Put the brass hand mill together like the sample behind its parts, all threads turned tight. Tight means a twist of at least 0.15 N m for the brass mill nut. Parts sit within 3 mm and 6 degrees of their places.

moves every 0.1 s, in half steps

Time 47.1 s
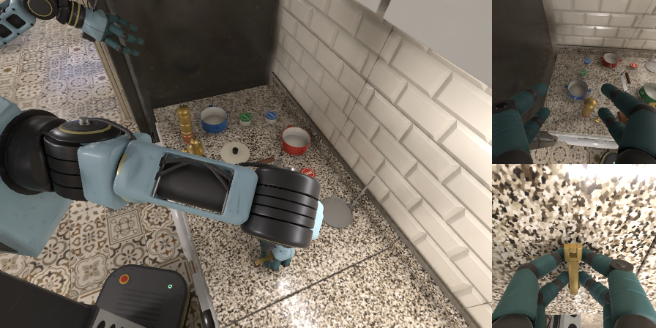C553 R530698311482598492539500408004t519490631i519510631m481511631r481489631e516575289 L421600438572558538547500412067t519542631i519458631m481458631r481542631e319597382

hold
hold
hold
Rt500494500i500507500m500506500r500494499
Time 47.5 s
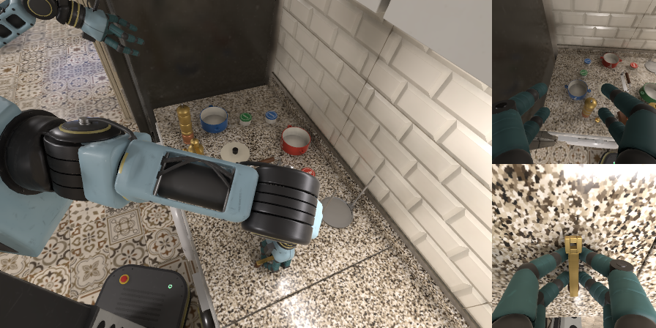C553 R531698311483598492538499408005t519489631i519510631m481511631r481489631e516576290 L421600438572558538547500412067t519542631i519458631m481458631r481542631e319597382

Rt500482500i500519500m500518500r500482499
Rt500481500i500520500m500519500r500481500
Ri500515500r500485500
hold
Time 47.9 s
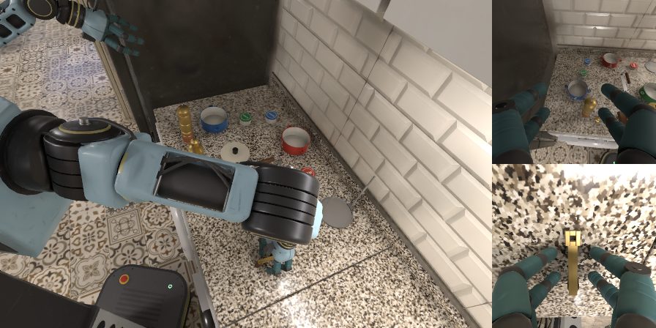C553 R531698311483598492538499408042t519471631i519529631m481528631r481472631e516576290 L421600438572558538547500412067t519542631i519458631m481458631r481542631e319597382

hold
hold
hold
R497492492505500490500
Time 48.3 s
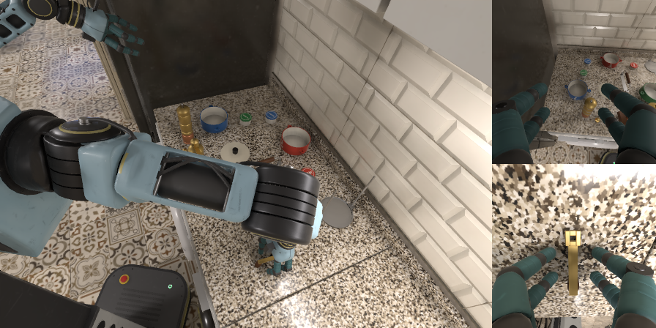C553 R531698311483598492538499408045t519470631i519530631m481530631r481470631e516576290 L421600438572558538547500412067t519542631i519458631m481458631r481542631e319597382

R498486490510500480500
R497482486514500474500
R497482486514500474500
R499488485510500481500
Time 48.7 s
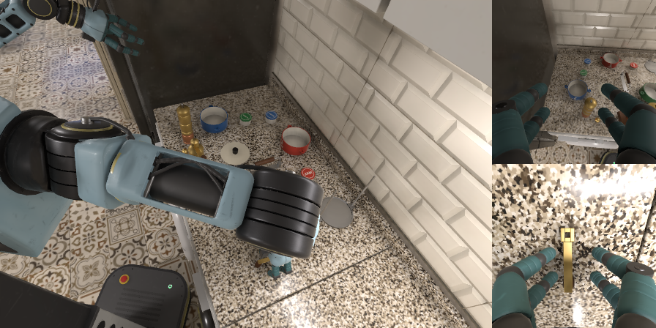C553 R531696309498600499538500408045t519470631i519530631m481530631r481470631e515571285 L421600437572558538547500412067t519542631i519458631m481458631r481542631e319597382

R503492484
R504498482
R505498479
R506500481
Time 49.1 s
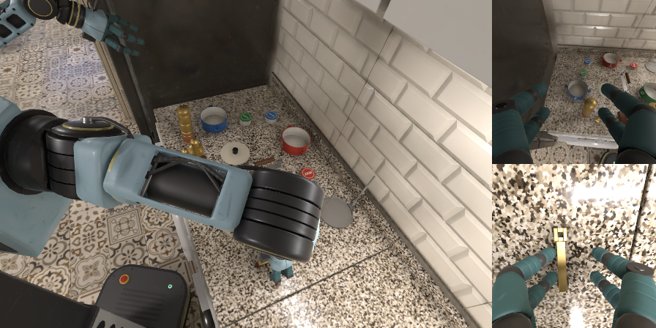C553 R532695306500600500539500408045t519470631i519530631m481530631r481470631e514569283 L421600438572558538547500412067t519542631i519458631m481458631r481542631e319597382

R504498482
R503498484
R503494484
R502490489
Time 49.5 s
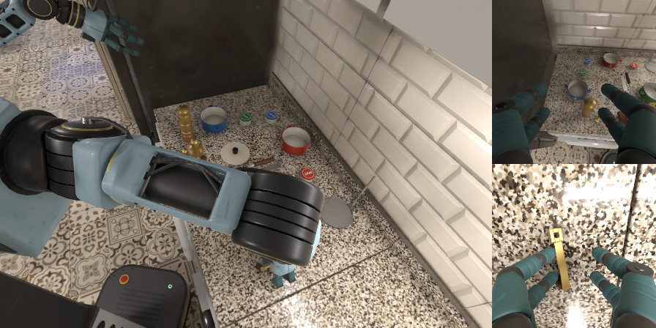C553 R533695304500600501539501408045t519470631i519530631m481530631r481470631e514569282 L421600438572558538547500412067t519542631i519458631m481458631r481542631e319597382

R501484491
R499478496
R497474499
hold
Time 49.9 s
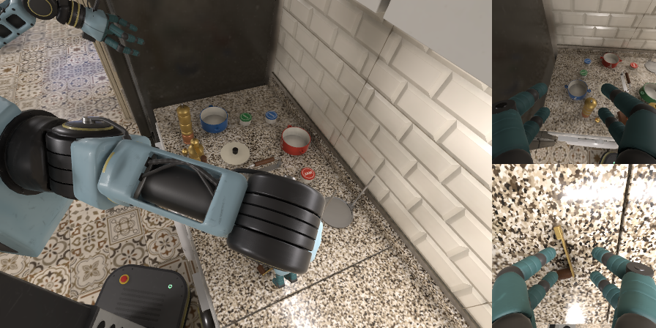C553 R533691303500600500539500408045t519470631i519530631m481530631r481470631e513567280 L421600438572558538547500412067t519542631i519458631m481458631r481542631e319597382

hold
R498496501
hold
hold
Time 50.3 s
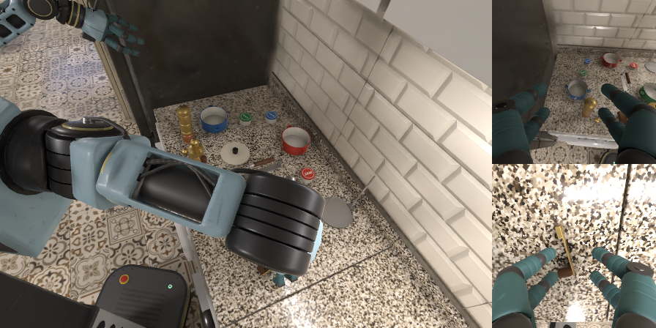C553 R533691303500600500539500408045t519470631i519530631m481530631r481470631e512566279 L421600438572558538547500412067t519542631i519458631m481458631r481542631e319597382

R502506499500484500500t500505500i500495500m500495500r500505500
R506514500499468498500
R509522501499462498500r500505500
R508524499499468498500t500506499i500491498m500491498r500509498
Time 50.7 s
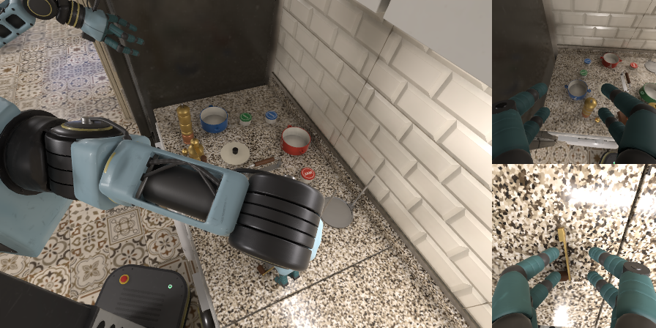C553 R535694304500600500554500416036t519474631i519526631m481526631r481474631e513568281 L421600438572558538547500412067t519542631i519458631m481458631r481542631e319597382

R504524499500482500500t500501500i500499500m500499500r500501500
R501522497
R501514496
R502506493
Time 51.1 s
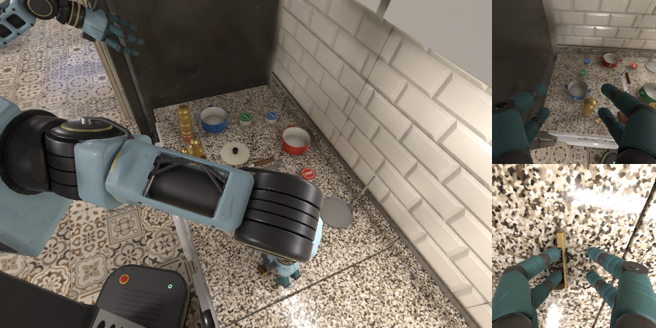C553 R536697304500600500558500419034t519475631i519525631m481525631r481475631e514571284 L421600438572558538547500412067t519542631i519458631m481458631r481542631e319597382

R503500490
R502496489
R504496488
R505496490
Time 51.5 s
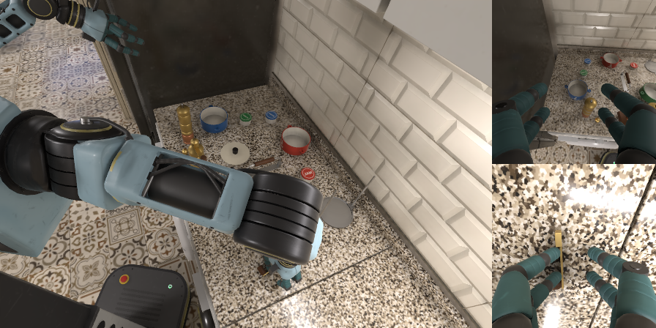C553 R537697302500600500558500419034t519475631i519525631m481525631r481475631e514571283 L421600438572558538547500412067t519542631i519458631m481458631r481542631e319597382

R505496490
R505498490
R504500488
R505500490
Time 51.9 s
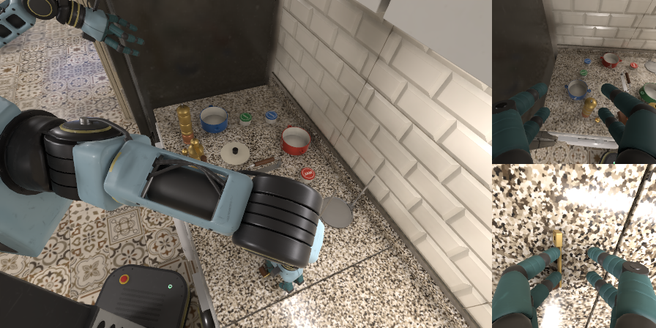C553 R538697300500600500558500418034t519475631i519525631m481525631r481475631e514571283 L421600438572558538547500412067t519542631i519458631m481458631r481542631e319597382

R503502490
R505502490e502504506
R503504490e504504511
R503504490e504504511
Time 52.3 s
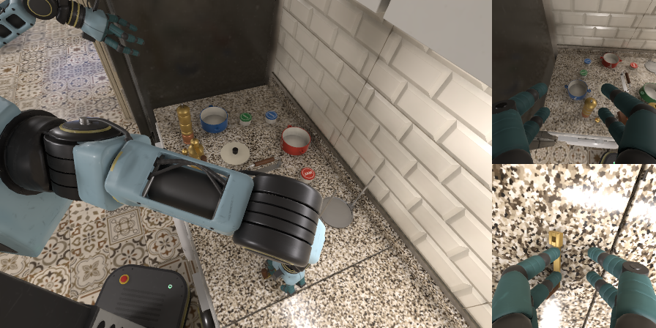C553 R539698299500600500558500419034t519475631i519525631m481525631r481475631e514572283 L421600438572558538547500412067t519542631i519458631m481458631r481542631e319597382

R502506493e503506509
R504504492e502502510
R503494490
R503484490
